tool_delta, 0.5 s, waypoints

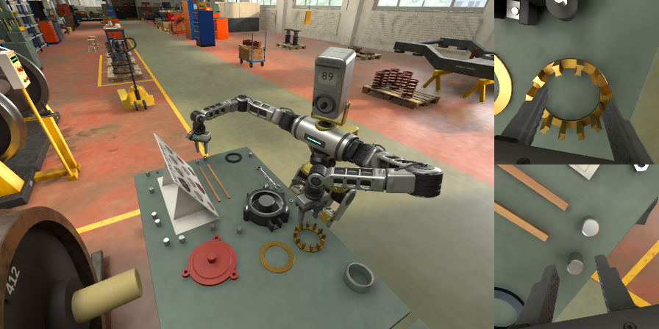R -258 697 1123, 0 100 0, -96 0 27, 40. L 240 681 606, 0 100 0, 91 0 42, 60. Base. Camera 774, 0 58 82, 100 0 0

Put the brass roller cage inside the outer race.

R500499503500500500500 L500500500 B500500500
